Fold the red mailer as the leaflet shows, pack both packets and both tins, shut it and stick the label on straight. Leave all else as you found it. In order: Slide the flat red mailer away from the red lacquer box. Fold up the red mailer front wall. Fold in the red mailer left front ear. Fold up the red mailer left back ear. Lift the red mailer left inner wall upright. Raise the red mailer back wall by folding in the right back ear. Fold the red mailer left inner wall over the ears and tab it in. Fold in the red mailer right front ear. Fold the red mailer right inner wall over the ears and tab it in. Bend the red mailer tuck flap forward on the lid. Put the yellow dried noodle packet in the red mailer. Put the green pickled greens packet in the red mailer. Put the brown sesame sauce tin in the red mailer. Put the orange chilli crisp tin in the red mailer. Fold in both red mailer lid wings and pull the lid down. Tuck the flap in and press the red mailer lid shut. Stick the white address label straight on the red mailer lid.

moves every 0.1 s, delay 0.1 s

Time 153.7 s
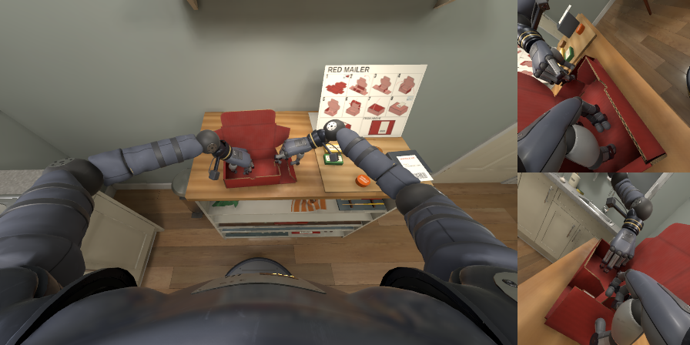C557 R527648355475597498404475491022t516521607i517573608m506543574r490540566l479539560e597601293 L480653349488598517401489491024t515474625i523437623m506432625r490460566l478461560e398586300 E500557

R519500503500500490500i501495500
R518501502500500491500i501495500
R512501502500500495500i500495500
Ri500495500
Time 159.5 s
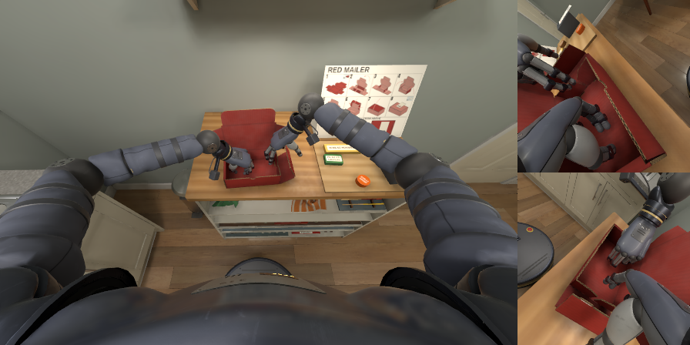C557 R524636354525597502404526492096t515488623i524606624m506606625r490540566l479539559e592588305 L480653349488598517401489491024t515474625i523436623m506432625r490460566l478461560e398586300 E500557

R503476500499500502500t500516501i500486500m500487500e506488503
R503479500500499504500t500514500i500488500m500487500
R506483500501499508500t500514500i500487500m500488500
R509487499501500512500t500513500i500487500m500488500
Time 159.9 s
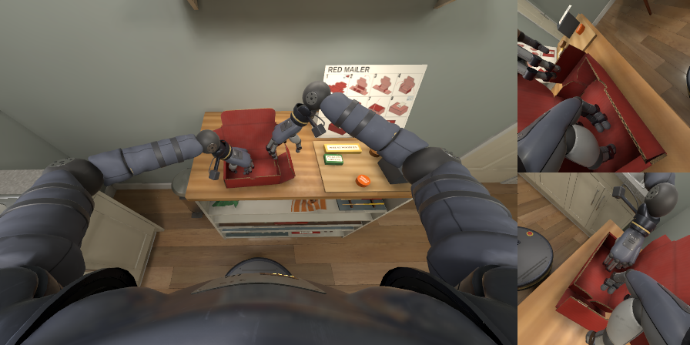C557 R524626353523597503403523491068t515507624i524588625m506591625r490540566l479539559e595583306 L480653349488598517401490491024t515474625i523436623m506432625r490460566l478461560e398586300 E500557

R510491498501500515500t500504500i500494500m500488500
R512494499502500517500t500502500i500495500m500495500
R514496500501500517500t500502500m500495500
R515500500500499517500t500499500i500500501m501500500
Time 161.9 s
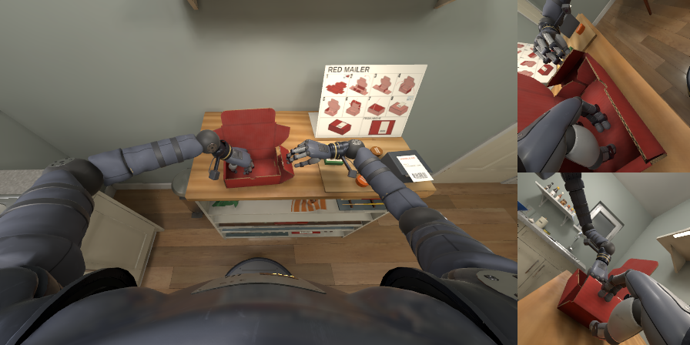C557 R532640351427569502431428493039t515519625i524574625m506574625r490540566l479539559e599610281 L480653349488598517401490491024t515474625i523436623m506432625r490460566l478461560e398586300 E500557

R481501500e497501502
R483500500
R485498501i500501501
R486498501
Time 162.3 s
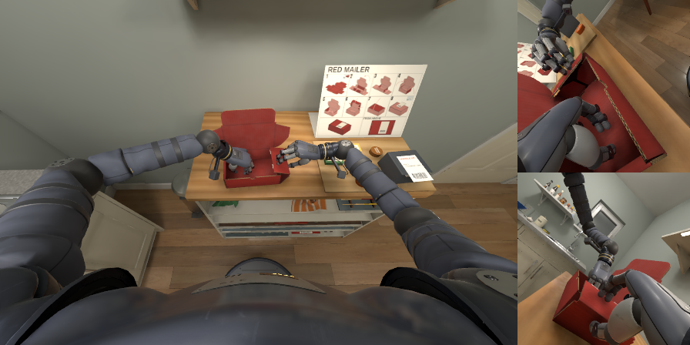C557 R523640350428569502431428493040t515519625i524574625m506574625r490540566l479539559e597611281 L480653349488598517401489491024t515474625i523436623m506432625r490460566l478461560e398586300 E500557

R489499501500500499500t500502499
R492500502500500497500i500499499
R495501502500500491500
R495503502501500486500
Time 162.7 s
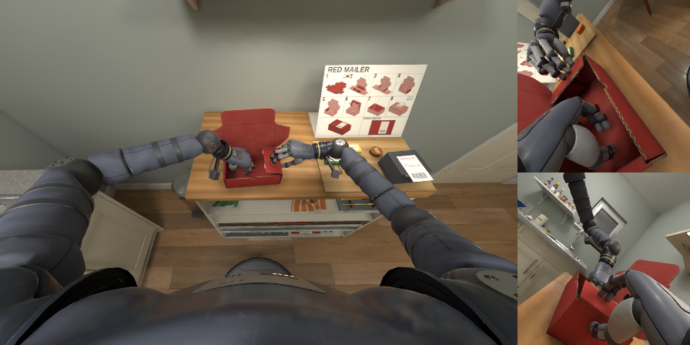C557 R517639349429571502429430493041t515518624i524574626m506574625r490540566l479539559e596612282 L480653349488598517401489491024t515474625i523436623m506432625r490460566l478461560e398586300 E500557

R495505502501500483500t500503500
R495507502501500482500
R496509502502500484500
R497509502501500487500 Li505466502
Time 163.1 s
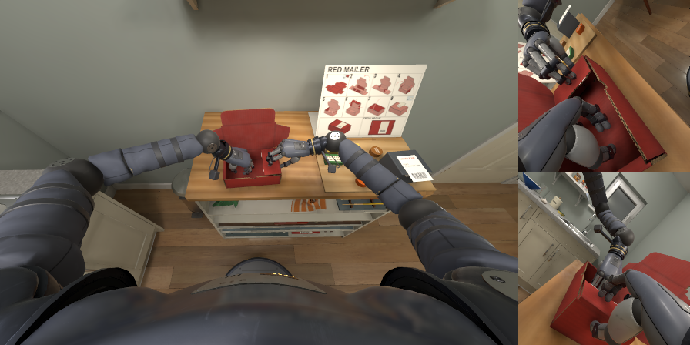C557 R516641349449586504414449492040t515519624i524574625m506574625r490540566l479539559e599606286 L480653350488598517401489491024t515474625i523436623m506432625r490460566l478461560e398586300 E500557

R498506502500500493500t500503500
R500504502500500498500i500500501
hold
hold
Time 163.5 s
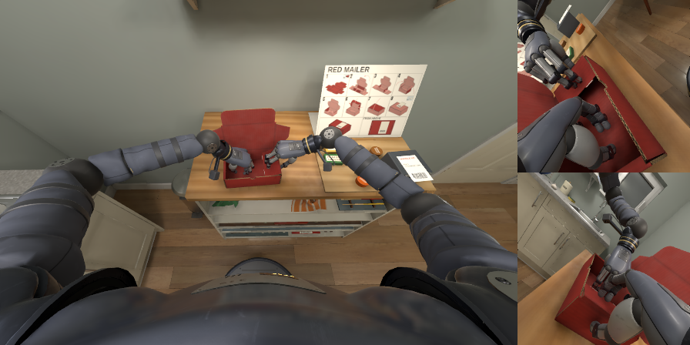C557 R515643349460592505408461492040t515519624i524574625m506574626r490540566l479539559e600604288 L480653349488598517401489491024t515474625i523436623m506432625r490460566l478461560e398586300 E500557

hold
R501505503494497499500t501502500i500498500m500498500
R502507503489495497500t501500500m500495500
R502508504490496498500m500495500
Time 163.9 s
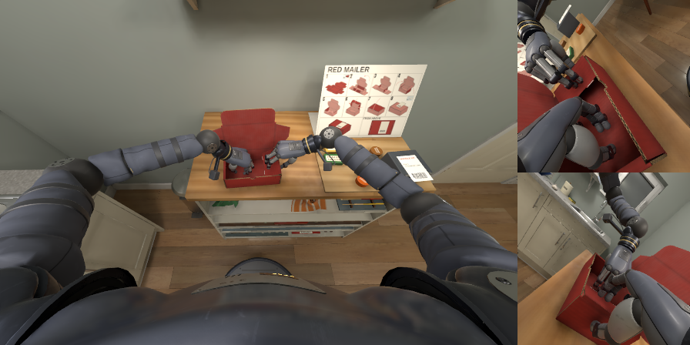C557 R515643349461592502408461491039t514520624i524574626m506574626r490540566l479539559e598604289 L480653350488598517401489491024t515474625i523436623m506432625r490460566l478461560e398586300 E500557

R504508504493497499500t501508499i500494499m500497499
R504508503495498500500t500509499r500500498l500500499
R504508503497499500500t500509499 Li505467502
R503511503498500499500m500498500r500500498l500500499
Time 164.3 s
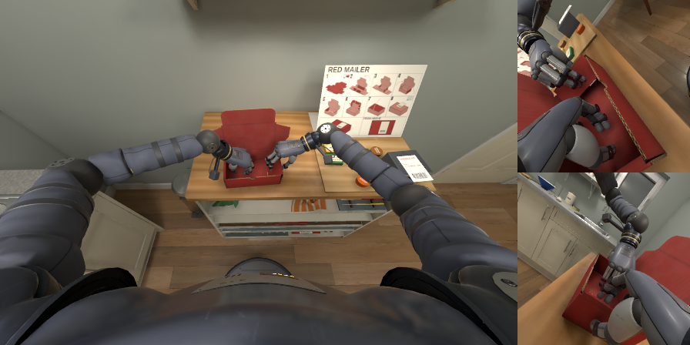C557 R516645349463592489408462491033t515521624i524570625m506570625r490541565l479539559e594603293 L480653350488598517401489491024t515474625i523436623m506432625r490460566l478461560e398586300 E500557

R501514503499500497500i499496499l500500499
R501517502499500496500e499499502
R501519502499501495500
R501521502498501494500
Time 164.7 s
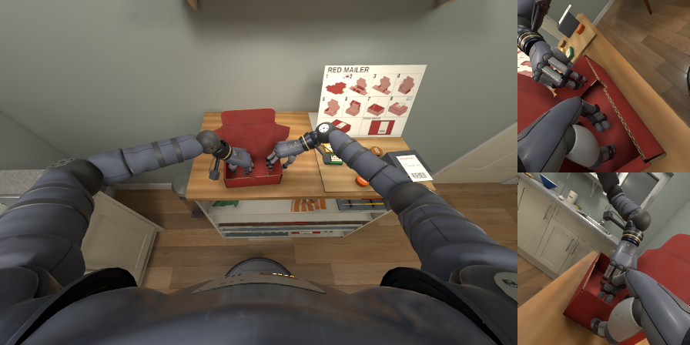C557 R516646350466593489407465490031t515523624i524569625m506570625r490542561l479539557e594602295 L480653350488598517401489491025t515474625i523436623m506432625r490460566l478461560e398586301 E500557

R501523502498500494500
R501525502498500493500
R501526502497501493500
R502526502496501493500t500507499m500499499 Li506469503
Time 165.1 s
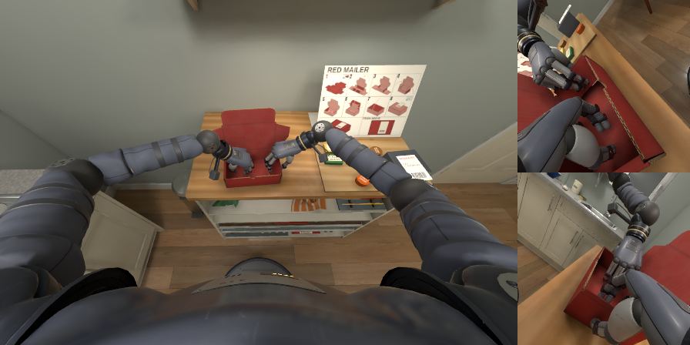C557 R516648351475596492404474489030t516523624i523568625m506569625r490543557l479539557e594600297 L480653350488598518401489490025t515474625i523435623m506432625r490460566l478461560e398586301 E500557

R502527501496501494500t500509498i500498499m500498499r500498506l500501499
R503526501495501496500t500510498i500497499
Rt500511498i500497500m500498500
Rt500512498r499499507 Li506468501
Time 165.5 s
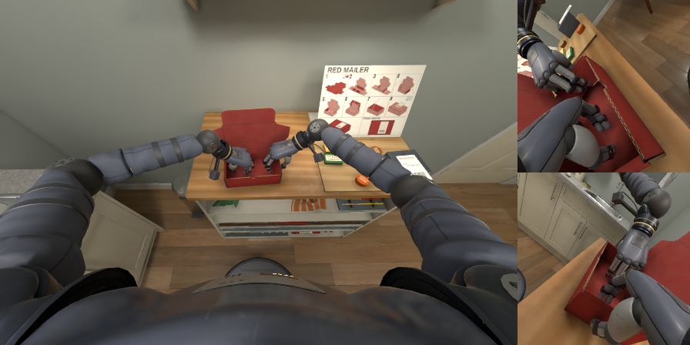C557 R515649351484599495402483490029t516522624i523567624m506567624r491542555l478540557e594599299 L480653351488598518401490490025t515474625i523436625m506432625r490460566l478461560e398586302 E500557

Rt500514497i500497499m500498499 Li507468501
Rt500515497i500497499m500497499l501500499 Li507467501
R505520501494500502500t500516497i499496499r500499506
R506512501494500504500t501517496m500497499 Li507467501
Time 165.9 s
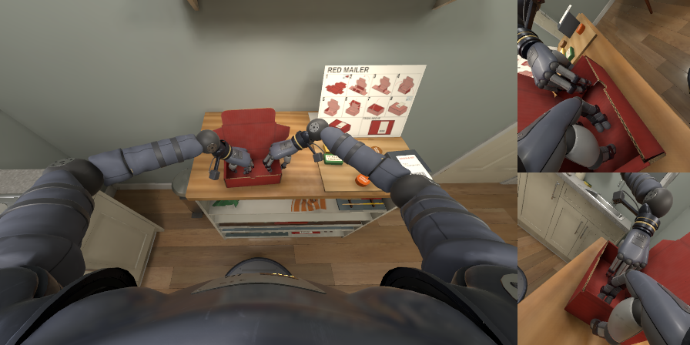C557 R515649351484599495402484490028t516523624i523565624m506566624r490542555l478540556e594599299 L480653351488598518401490490025t515474625i523436624m506432625r490460566l478461560e398586302 E500557

R507505502494500508500t501518496i499495499l500500499 Li507466501
R508499502494500512500t501520495i500493499m500494499
R508496502495501515500t502522494i500492498m500494498r500499503
R506495503495501517500t502521494i499491498m500493498r500499500l500501499 Li506465501
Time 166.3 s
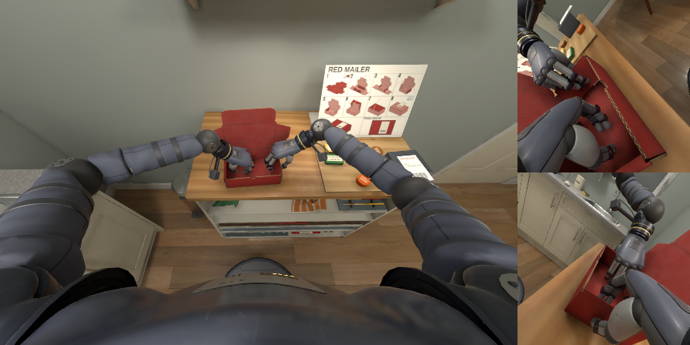C557 R517647349476597491404475489023t515526624i523564624m506564623r490542559l478540555e595600296 L481653350488598517401490491024t515474625i524436624m506432625r490460566l478461560e398586300 E500557

R504495503496501517500t502519494i499491498m499493498r500500498l501501498
R502498503498500516500t501513496i499493498m499495499r500501497 Li505469500
R501502502498500512500t500508498i500497499m500498500l500501498 Li504473500
R499506502t500504499i500498499m501500500l500501498 Li503476500
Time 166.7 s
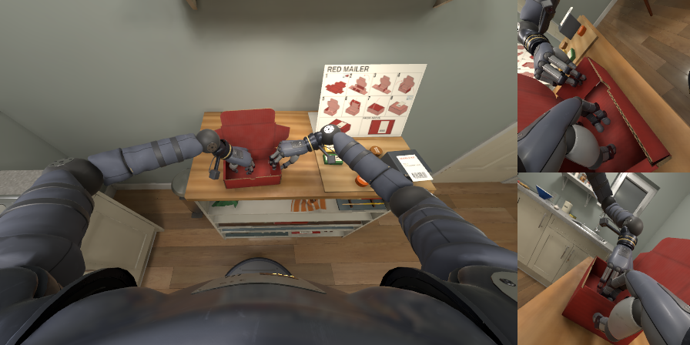C557 R518645349454588487412453491015t516531623i523561624m506562624r490542558l479541553e593604292 L481652349489598517401491491029t515474625i525426626m506432625r490460566l478461560e397586300 E500557

R498510502t499502500i500499500m500501500r499501499 Li503479501
R498513502500500499500t499500500i500500501m500501500 Li503480501
R497515502500500497500t499499500m500501500r500499501l500499501 Li503481501
R497514502500500495500t500499500i500499499r500498503l501499502e499498502 Li503482501
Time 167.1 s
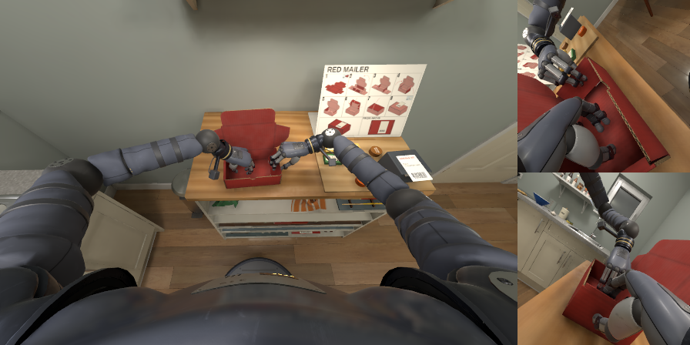C557 R518646350450586486414449492019t515530623i524564625m506564624r490543556l478542551e592606292 L481652350490598517401491491029t515474625i524426626m506432625r490460566l478461560e397586300 E500557

R496517502500500493500i500500499m500501500r500498504l501499503e500496504 Li503484501
R495519502499500491500m500501501r500499505l501499503e498498504 Li504485501
R495520502498500489500r500499506l501499503 Li504485501
R494522501497499488500t500501500i500498500m500499500 Li504486501
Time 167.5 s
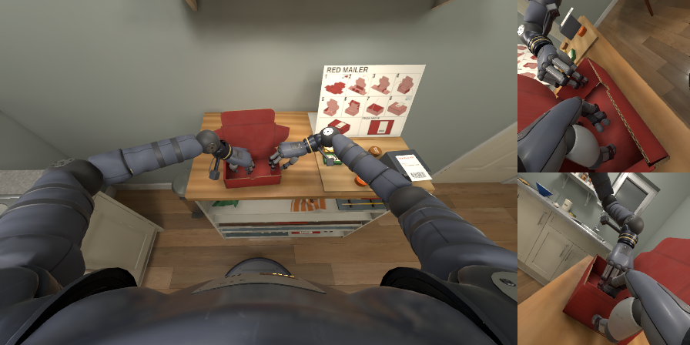C557 R517647351457590490411456491022t516528623i524565625m507565625r490541556l478540554e593604294 L481652350489598518401491491029t515474625i524428627m506432625r490460566l478461560e397587301 E500557

R494523501496499489500 L496519500i504487501
R494523501496499490500l500500501 Li504488501
R496521501496499492500t499498501i500503500m500502500r500500509l500499504 Li504489501
Rr500500510 Li504490501
